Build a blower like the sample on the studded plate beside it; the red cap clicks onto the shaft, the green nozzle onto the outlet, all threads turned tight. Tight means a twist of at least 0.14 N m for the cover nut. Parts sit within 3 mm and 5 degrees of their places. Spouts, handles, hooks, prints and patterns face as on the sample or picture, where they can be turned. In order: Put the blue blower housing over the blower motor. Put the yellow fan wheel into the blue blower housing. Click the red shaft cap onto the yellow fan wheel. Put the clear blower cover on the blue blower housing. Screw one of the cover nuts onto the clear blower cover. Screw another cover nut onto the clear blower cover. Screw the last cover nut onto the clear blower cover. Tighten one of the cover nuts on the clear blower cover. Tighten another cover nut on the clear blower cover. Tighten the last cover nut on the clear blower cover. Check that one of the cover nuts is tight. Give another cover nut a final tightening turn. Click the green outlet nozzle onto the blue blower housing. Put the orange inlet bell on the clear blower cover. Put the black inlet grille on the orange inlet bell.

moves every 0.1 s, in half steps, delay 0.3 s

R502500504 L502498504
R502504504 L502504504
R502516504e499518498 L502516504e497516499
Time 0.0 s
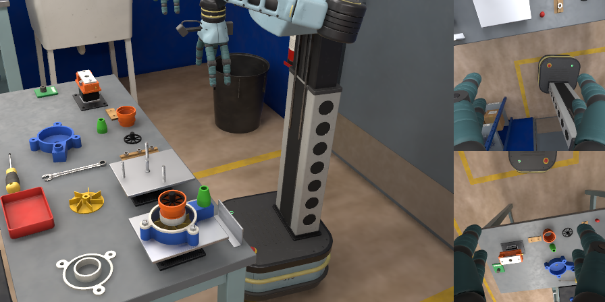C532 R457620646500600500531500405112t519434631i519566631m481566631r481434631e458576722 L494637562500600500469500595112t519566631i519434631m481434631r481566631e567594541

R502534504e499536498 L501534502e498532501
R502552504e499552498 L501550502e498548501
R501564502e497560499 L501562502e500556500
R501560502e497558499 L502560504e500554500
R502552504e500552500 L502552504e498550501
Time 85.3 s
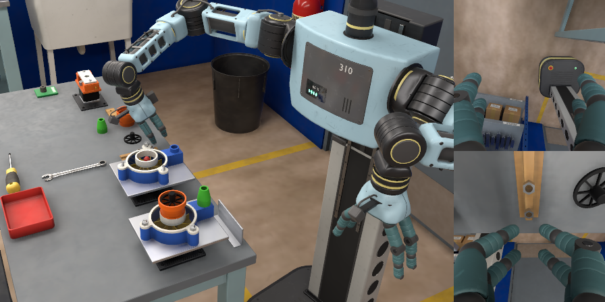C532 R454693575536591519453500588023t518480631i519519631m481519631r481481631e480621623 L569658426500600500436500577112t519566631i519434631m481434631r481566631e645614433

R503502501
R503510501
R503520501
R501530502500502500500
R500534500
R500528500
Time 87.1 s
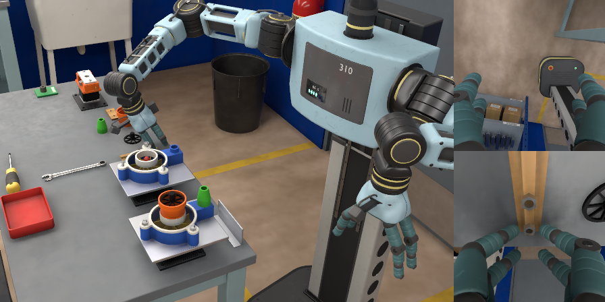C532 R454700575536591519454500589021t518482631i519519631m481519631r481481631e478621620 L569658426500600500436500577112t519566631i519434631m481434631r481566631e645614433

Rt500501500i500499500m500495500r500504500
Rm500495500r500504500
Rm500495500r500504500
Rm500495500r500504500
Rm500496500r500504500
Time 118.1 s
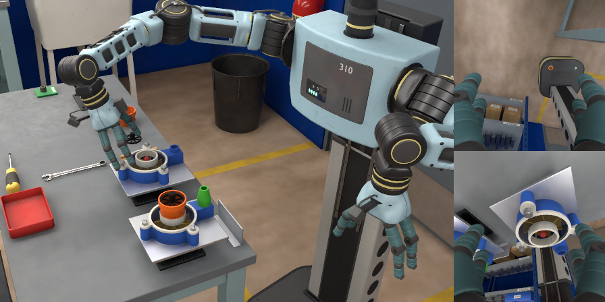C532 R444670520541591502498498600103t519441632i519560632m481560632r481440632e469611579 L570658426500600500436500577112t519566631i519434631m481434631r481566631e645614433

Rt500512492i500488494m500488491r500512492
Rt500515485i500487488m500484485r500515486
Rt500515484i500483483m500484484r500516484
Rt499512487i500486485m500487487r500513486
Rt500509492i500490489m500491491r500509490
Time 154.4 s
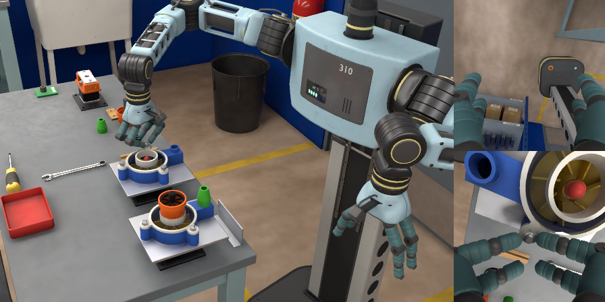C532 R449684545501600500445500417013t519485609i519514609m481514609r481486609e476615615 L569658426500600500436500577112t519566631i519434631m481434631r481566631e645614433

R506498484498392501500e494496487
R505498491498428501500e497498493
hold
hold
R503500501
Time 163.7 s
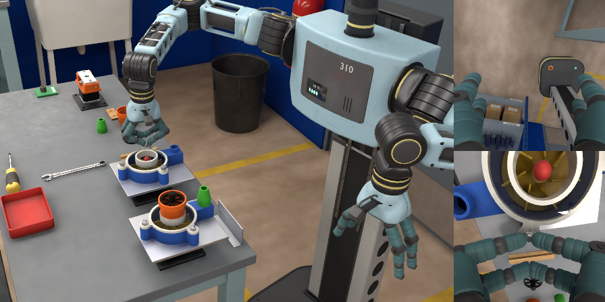C532 R451684547500600500404500473003t519490609i519510609m481505607r481495607e477616618 L570658426500600500436500577112t519566631i519434631m481434631r481566631e645614433

R512502503500566500500t500515487i500479479m500483483r500517483
R501500502500500500500
Rt500515486i500478477m500482482r500518482
hold
Rt500516485i500477476m500482480r500518480
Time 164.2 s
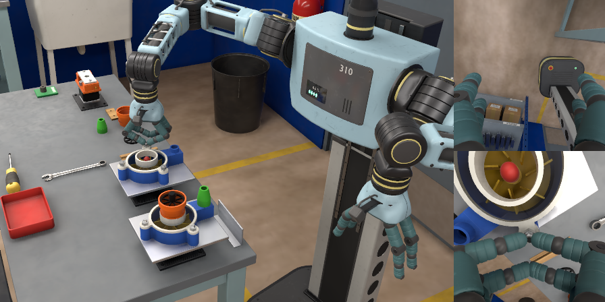C532 R453684547500600500401500516003t519490609i519510609m481505607r481495607e478616619 L570658426500600500436500577112t519566631i519434631m481434631r481566631e645614433

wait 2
Rt500508494i500487490m500490492r500510492
Rt500499500i500501500m500501500r500499500
Rt500497500i500503500m500502500r500498500
Rt500495500i500505500m500504500r500496500
Ri500505500
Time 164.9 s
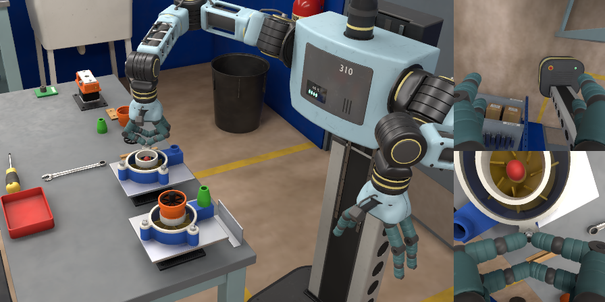C532 R453684547500600500400500505003t519490609i519509609m481505607r481495607e477616619 L570658426500600500436500577112t519566631i519434631m481434631r481566631e645614433

Rt500498500i500503500m500505500r500495500
Ri500501500m500505501r500495501
hold
Rm500503501r500497501
Rr500498501
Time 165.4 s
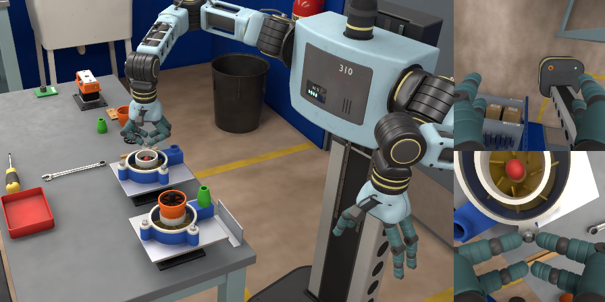C532 R452684547500600500400500504013t519485609i519514609m481510607r481490607e477616619 L569658426500600500436500577112t519566631i519434631m481434631r481566631e645614433

R501492497
R499482494
R496476482500490500500
R493480470500474500500
R491488462500448500500
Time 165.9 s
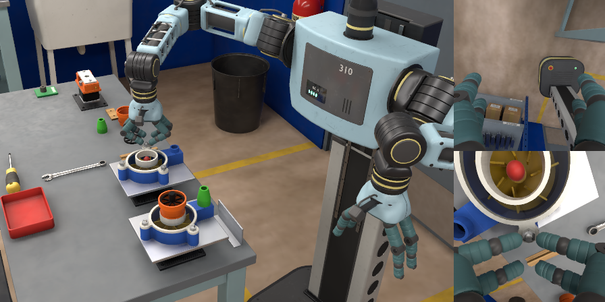C532 R452683547500600500400500504013t519485609i519515609m481514608r481486609e477616618 L569658426500600500436500577112t519566631i519434631m481434631r481566631e645614433

R491494462500422500500e482486462
R493496466498400501500e485486463
R493498470498388501500
R494498472498380501500
R493498475500378500500
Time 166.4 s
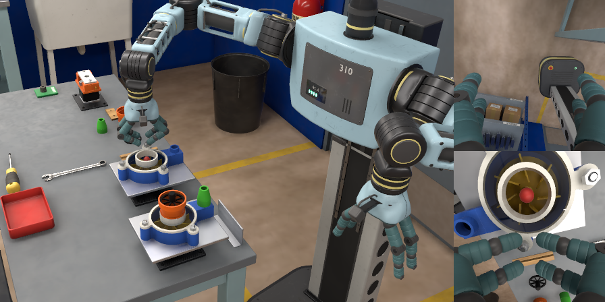C532 R451680540500600500404500472013t519485609i519515609m481514608r481486609e475614613 L569658426500600500436500577112t519566631i519434631m481434631r481566631e645614433

R494498474500378500500
R493498477500378500500e491494471
R496498478500376500500e492496473
R494498478498376501500e493496477
R494498478498376501500e493498477
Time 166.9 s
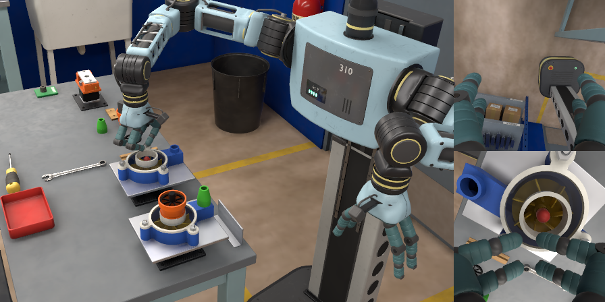C532 R449680534501600500460500408013t519485609i519515609m481514608r481486609e472613607 L569658426500600500436500577112t519566631i519434631m481434631r481566631e645614433

R494498478498378501500e493500477
R496498478500378500500e493498470
R496498478500378500500e494500472
R496498478500376500500e494500472
R494498478498376501500e494500474
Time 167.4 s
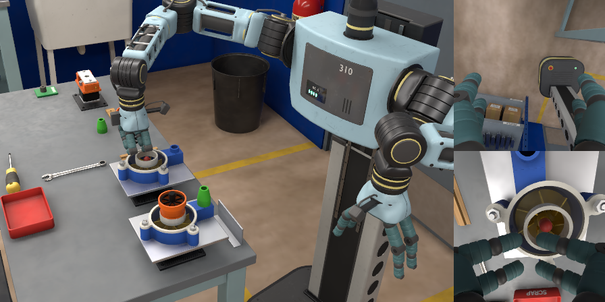C532 R447680529500600500547500412013t519485609i519515609m481514608r481486609e471612602 L570658426500600500436500577112t519566631i519434631m481434631r481566631e645614433

R494498478498378501500
R493498477498378501500
R494498474500378500500
R494500474500378500500e496500467
R494500472498384501500
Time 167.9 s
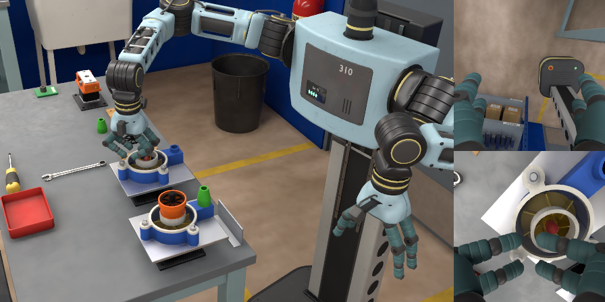C532 R446680524501600500598499482013t519485609i519515609m481514608r481486609e470612596 L570658426500600500436500577112t519566631i519434631m481434631r481566631e645615433

R494500472498396501500
R494504478498416501500
R499514487498438501500
R500518496498462501500
R500516500
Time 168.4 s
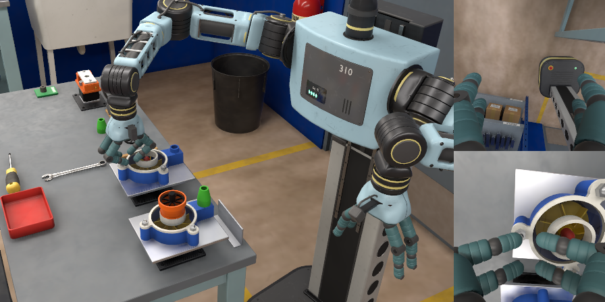C532 R444680518501600500580499561013t519485609i519515609m481514608r481486609e469613590 L570658426500600500436500577112t519566631i519434631m481434631r481566631e645615433

R501512502
R501506502500498500500
hold
hold
Rt500501500i500499500m500499500r500501500
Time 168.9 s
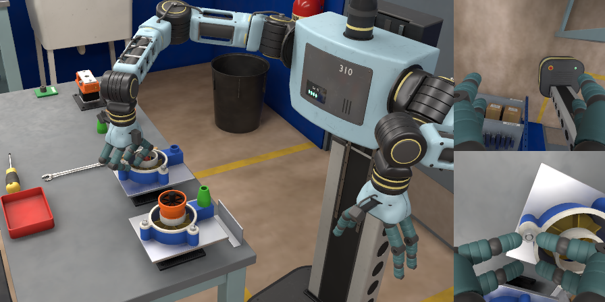C532 R444683516500600500564500577013t519485609i519515609m481514608r481486609e468614588 L570658426500600500436500577112t519566631i519434631m481434631r481566631e645615433

Rt500505500i500495500m500496500r500505500
R501500502499502503500
R501500502499506503500t500505500i500495500m500496500r500505500
R500500500500512500500t500499500i500501500m500496501r500505500
R496500497500540500500m500496501r500505500
R491502495500570500500m500495500r500504500e500496485
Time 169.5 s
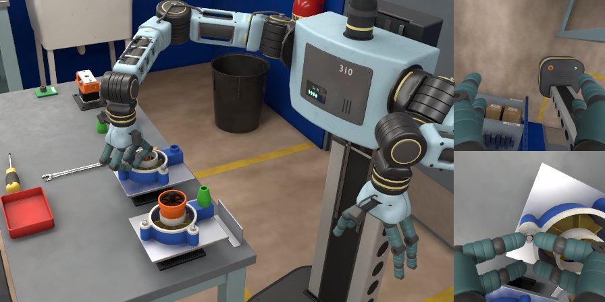C532 R444683516500600500564500577006t519489609i519512609m481511608r481490609e468615588 L570658426500600500436500577112t519566631i519434631m481434631r481566631e645615433

R486500493500604500500t500501500i500498499m500499499r500500499e500492480
R484500494500626500500t500504498i500495497m500497497r500502497e500494480
R481500498500638500500e500494480
R478500501500644500500i500496498r500503498
R478502506500646500500i500495498m500497498r500503498
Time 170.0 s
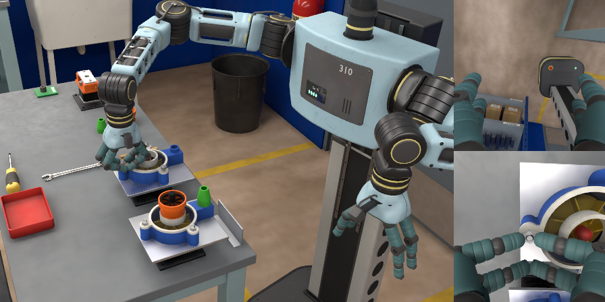C532 R442683515500600500591500541007t519489609i519512609m481507609r481493609e468614586 L569658426500600500436500577112t519566631i519434631m481434631r481566631e645615433

R480502509500646500500t500503499r500504498
R483502515500646500500t500503498i500494497m500496497e501496502
R484502518500646500500i500494496r500505497e501496506
R489502523501646502500t500505497i500493495m500495496e501494511
R493502523501646502500e502492514
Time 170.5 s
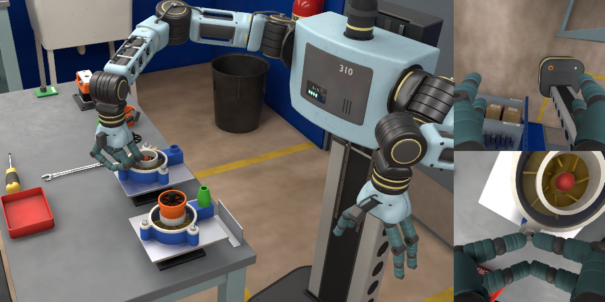C532 R438683516500600500581500442005t519490608i519510608m481507608r481494608e468613584 L570658426500600500436500577112t519566631i519434631m481434631r481566631e645615433

R498502525501646502500i500492495m500494495r500506496
R503502525500646500500
R508502523500646500500
R512502521500646500500e503492521
R516502519500646500500e503486516
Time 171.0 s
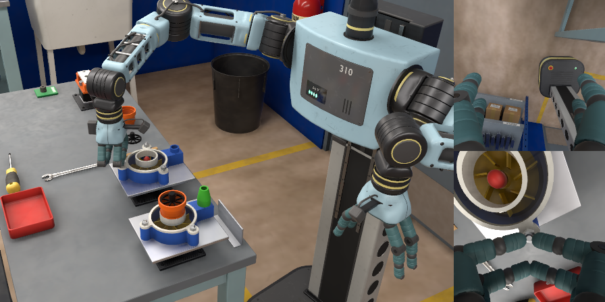C532 R436683520500600500488500401005t519490608i519510608m481506608r481495607e469612587 L570658426500600500436500577112t519566631i519434631m481434631r481566631e645615433

R518502516500644500500
R520502510500632500500
R519502507500614500500
R513502505502576499500
hold
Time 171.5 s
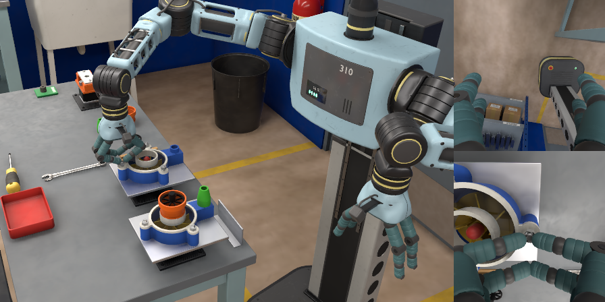C532 R439683524500600499408500461005t519490608i519510608m481506608r481495607e469610592 L570658426500600500436500577112t519566631i519434631m481434631r481566631e645615433

hold
R502502504500504500500
hold
hold
hold
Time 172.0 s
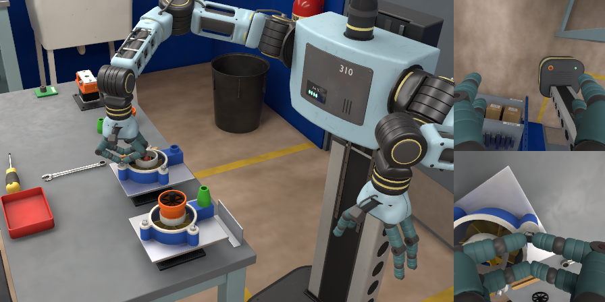C532 R441683524500600500400500503005t519490608i519510608m481506608r481495607e469610593 L570658426500600500436500577112t519566631i519434631m481434631r481566631e645615433

R499502503500490500500t500503499i500496498m500497498r500503498
R497502504500476500500t500499500i500499500m500499500r500500501
R492502502500450500500t500498500i500502500m500502500r500498500
R489502501500422500500t500496500i500504500m500504500r500496500e497504488
R485500496500394500500t500496500m500503499r500497499e497504484
R485498492500374500500i500503500e497502479
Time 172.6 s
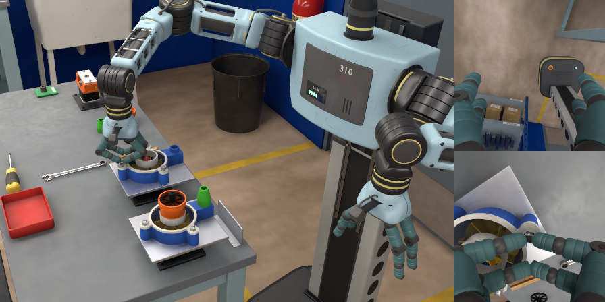C532 R440683524500600499400500500005t519489608i519510608m481507608r481495608e469610593 L570658426500600500436500577112t519566631i519434631m481434631r481566631e645615433

R485498487500362500500t500500501i500501500m500504500r500495500e497504475
R486498484500358500500r500495501e497508475
R492500482500356500500m500503501e497510475
R493500481498356501500i500500501e498506477
R500500480498354501500r500498501
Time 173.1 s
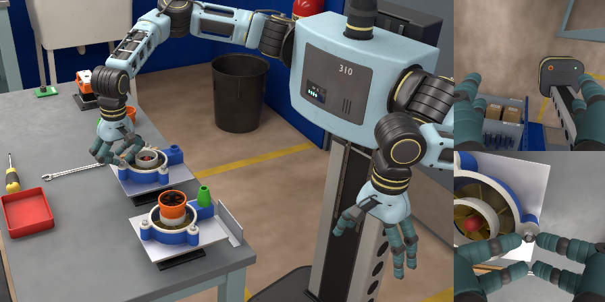C532 R437683523501600500427500432013t519485608i519514608m481511608r481490608e469611591 L569658426500600500436500577112t519566631i519434631m481434631r481566631e645615433

R504498480498354501500
R509498481500356500500
R514498482500356500500e499508483
R517500485500356500500e500500485
R521500488498356501500
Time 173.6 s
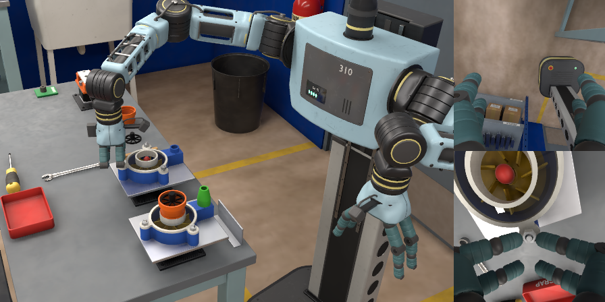C532 R436683518501600500524500403012t519486609i519514609m481514609r481486609e468612586 L570658426500600500436500577112t519566631i519434631m481434631r481566631e645615433

R522500494498356501500
R523498498498356501500
R524498504500356500500e500504509
R523498507500358500500e501500511
R519498509500368500500e501498513
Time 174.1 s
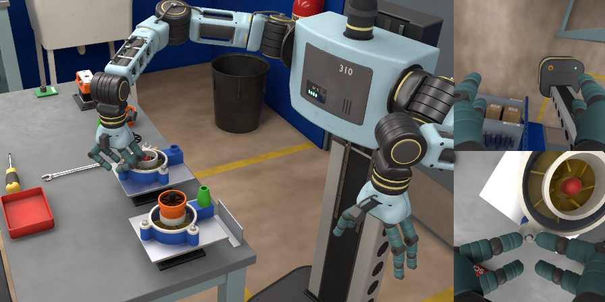C532 R439683515500600500596500472012t519486609i519514609m481514609r481486609e468613585 L570658426500600500436500577112t519566631i519434631m481434631r481566631e645615433

R516500510500388500500e501502511
R509500509500426500500e500502504
R505500506500462500500
hold
hold
